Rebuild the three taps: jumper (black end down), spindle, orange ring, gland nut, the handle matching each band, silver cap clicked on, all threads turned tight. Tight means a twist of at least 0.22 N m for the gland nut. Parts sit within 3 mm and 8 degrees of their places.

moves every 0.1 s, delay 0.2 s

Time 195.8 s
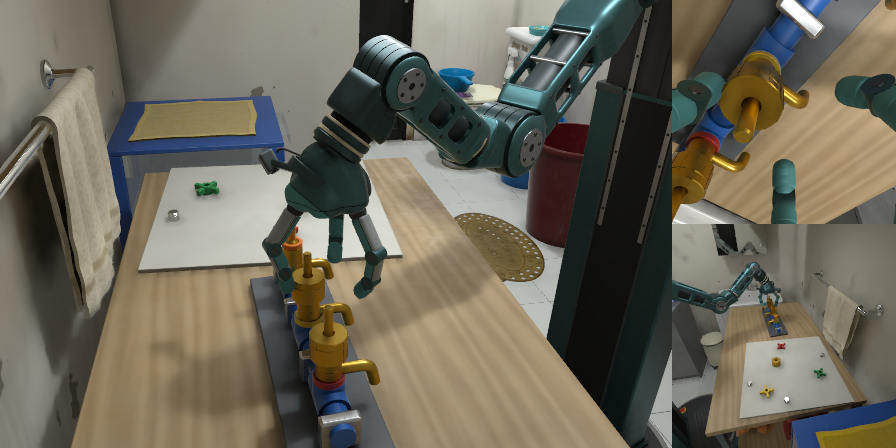C528 R499594405500600500592500538080t500449653i540523652m460523652e559568450

R504501514t500506500
R508500512t500507500
R511500510t500507499
R514501507t500507499
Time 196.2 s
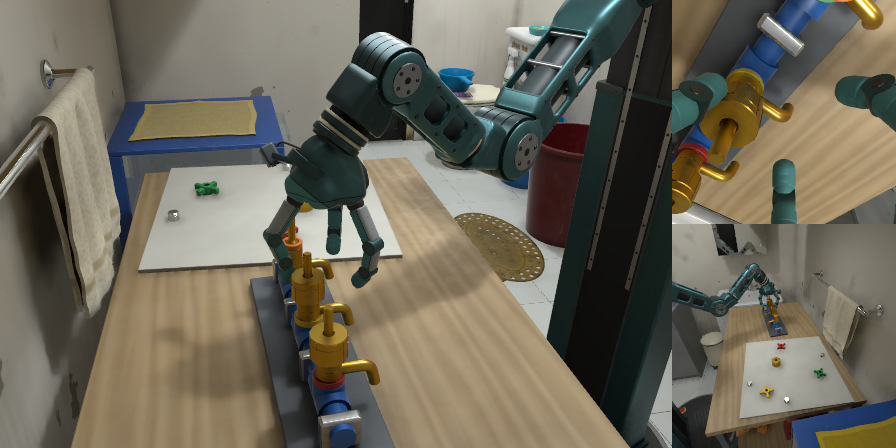C528 R499594411499600500593501538079t500450653i540523652m460523652e559572453

R515501504t500507499
R517500499
R516500495
R515500490
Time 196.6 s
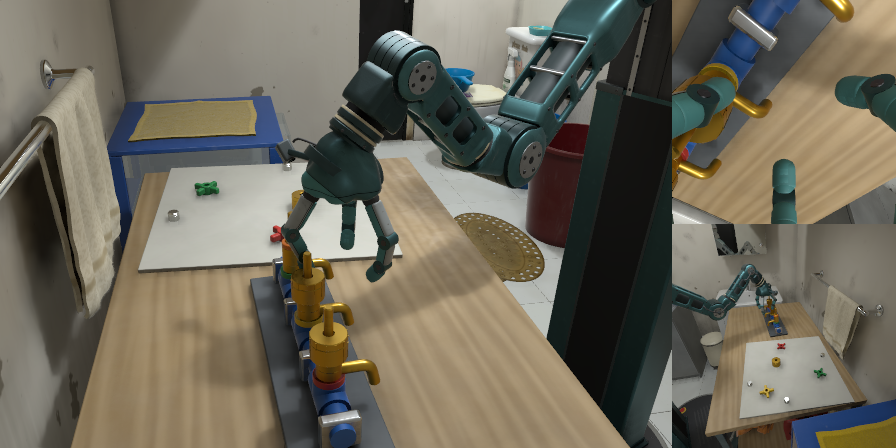C528 R505595413500600500593500538074t500457652i540523652m460523652e562575455

R511500488t500498500
R507500486t500496500
R503500486
R501500490t500497500
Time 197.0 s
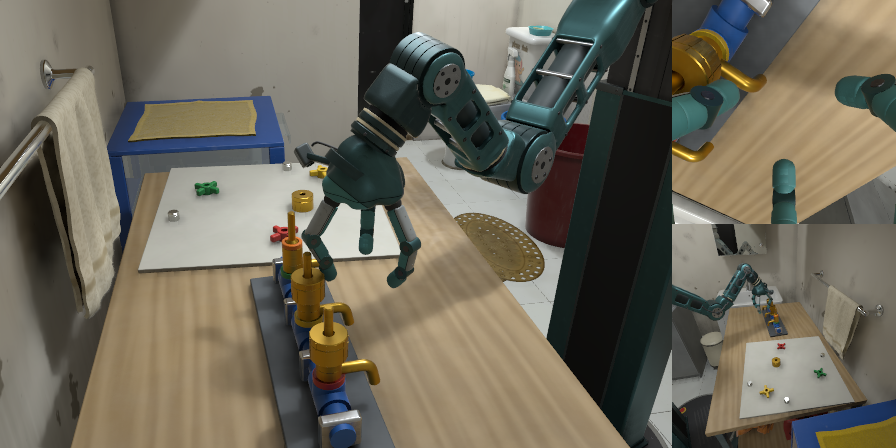C528 R510595408500600500592500538075t500457652i540523652m460523652e565576452

Rt500496501
Rt500495501
Rt500495501
hold
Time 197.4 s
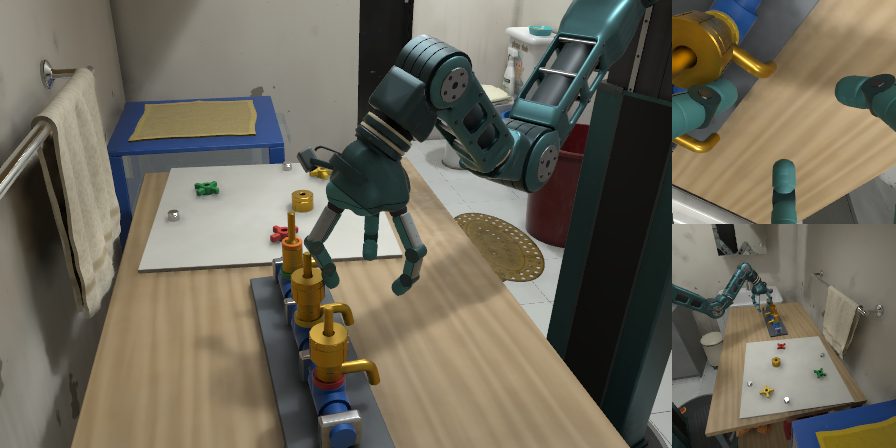C528 R510594406500600500592500538075t500456652i540523652m460523652e565575451

R496500495t500494501
R492500489
R488500488t500493501
R486501491
R484501497
R483501501
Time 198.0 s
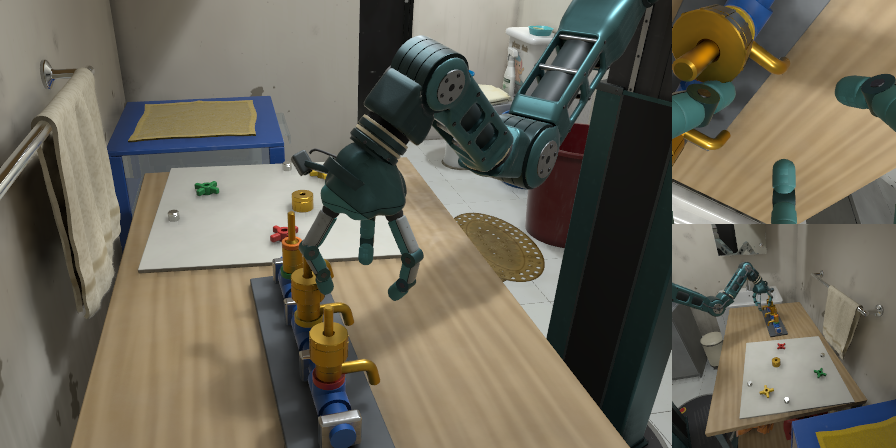C528 R508594402500600500592500539076t500455653i540523652m460523652e563571448

R484500505
R485500508
R488500511t500500499
R491500513t500502499
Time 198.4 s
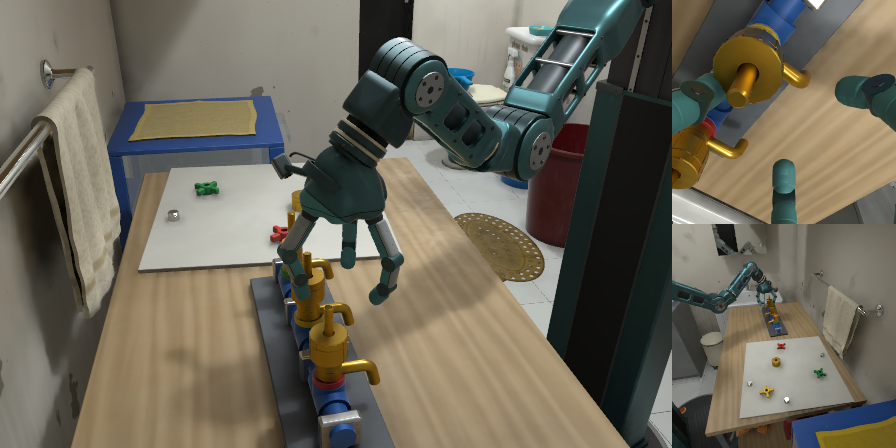C528 R503594401500600500592500539079t500450653i540523652m460523652e560569448

R495500513t500504499
R497501513t500505500
R500501513t500506500
R504501514t500507500
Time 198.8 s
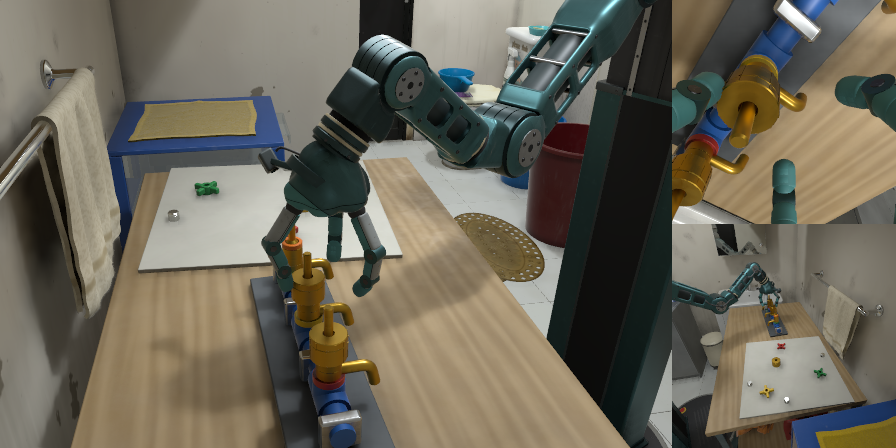C528 R499594406500600500592500538080t500448652i540523652m460523652e558569451

R508500512t500507500
R511500511t500507499
R514501507t500507499
R513500505t500507499
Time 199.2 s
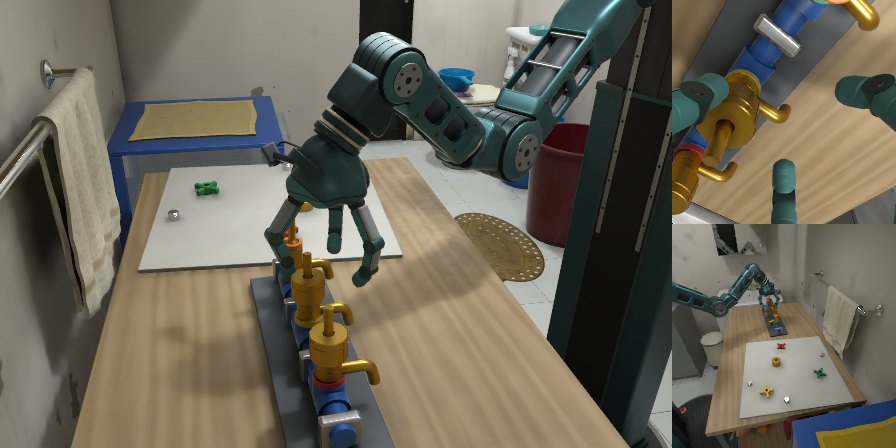C528 R499594411499600500593501538079t500451653i540523652m460523652e559572453

R501500504
R486500504
R478500495t500499500
R479500483t500502497i498499500m502499500
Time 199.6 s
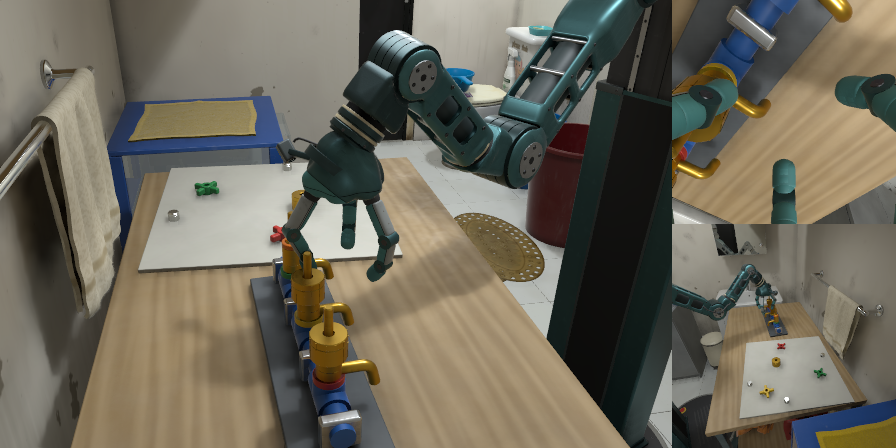C528 R502595414500600500592500538074t500458652i540523652m460523652e560574455

R484501472t500506491i493496492m507496492
R488502469t500510486i490494487m510494487
R494505478500497501500t500508488i489494486m510494486
R497507491500494501500t500509496i491495498m509495498
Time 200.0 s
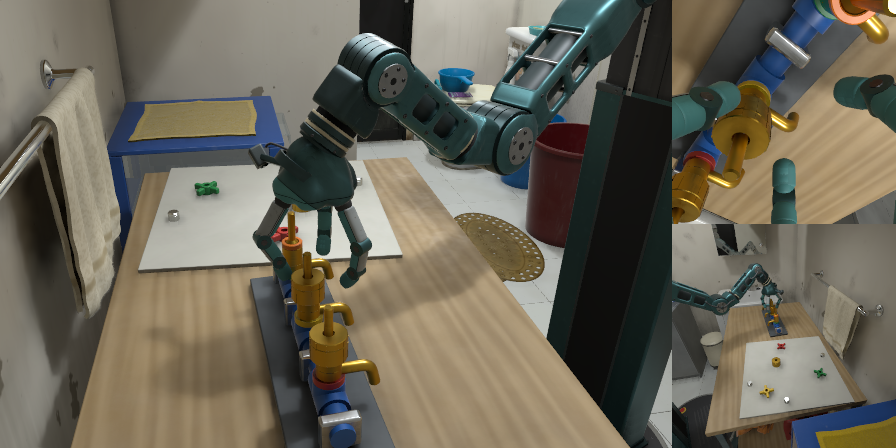C528 R494595406500600500592499538063t500462646i535520648m465520648e556565450

R499510499499493500500t500495504i500500498m500500498
R500509501499494500500t500497501i500500497m501500497
R500506501500496500500t500497497
Rt500505496i498499499m502499499
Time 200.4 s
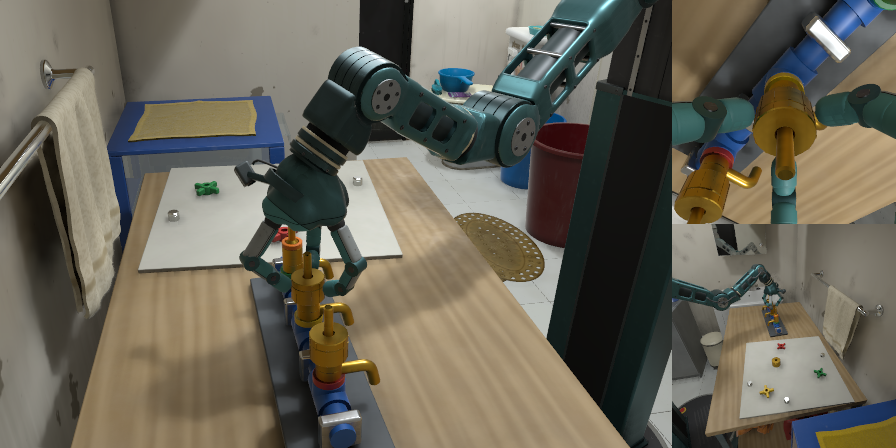C528 R493598402500600500590500544045t500470640i527515641m473516641e555565449

R500500500t500513493i485492491m514492491
Rt500501499i500500499m500500499
Rt500499500i498499500m502499500
Rt500502500i492495499m507496500
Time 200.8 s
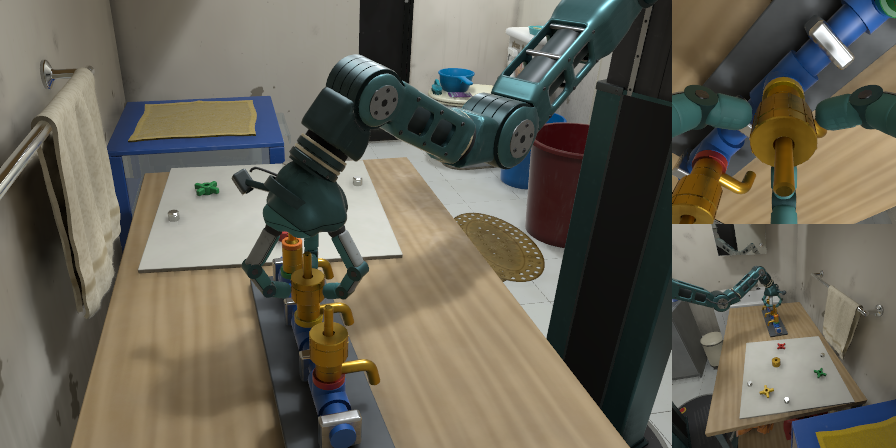C528 R493599402500600501588500547040t500471636i524514636m476514636e555565450

Rt500514493i479488489m520488489
Rt500521487i472484478m528484478
Rt500521486i471483474m529483474
Rm529483475
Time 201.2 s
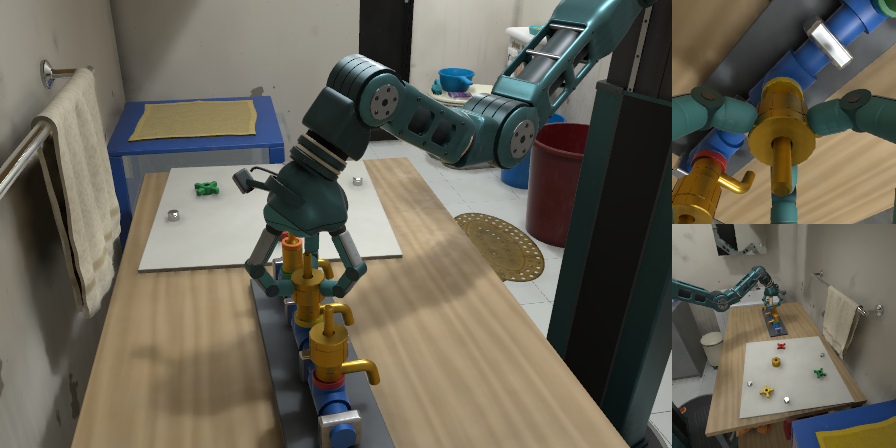C528 R493599402500600500588500547034t500474636i521512636m479512636e556566450

R499500500500510500500
R499501500500527500500
R499501500500541500500m529483474
R499501500500546500500
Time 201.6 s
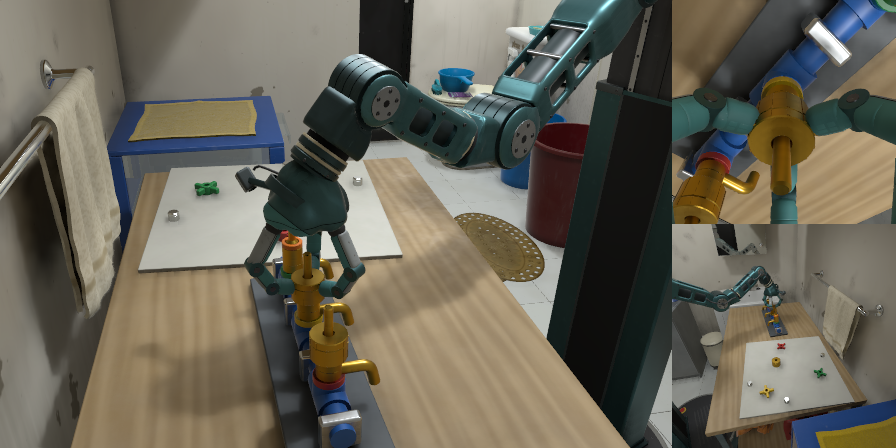C528 R493599402500600500592500539033t500474636i521512636m479512636e556566450

R499501500501537500500
R499501500501520500500
hold
hold
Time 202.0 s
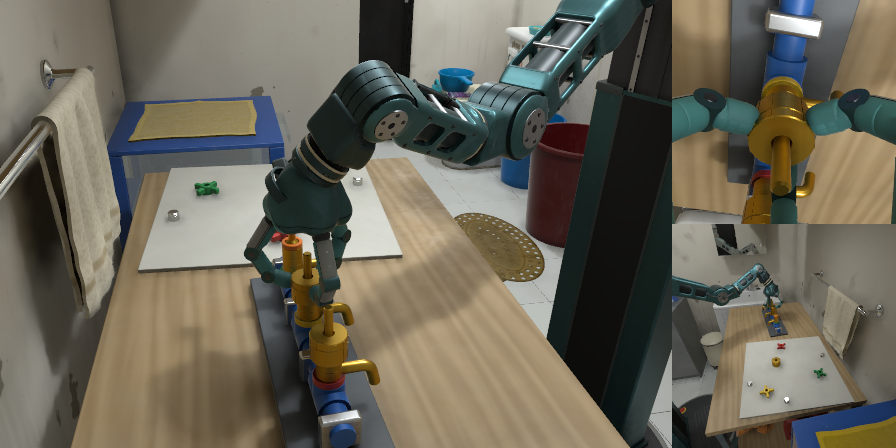C528 R493599402500600500599500485033t500474636i521512636m479512636e556560444

hold
R499501500500517500500
R499501500500534500500
R499501501500536500500
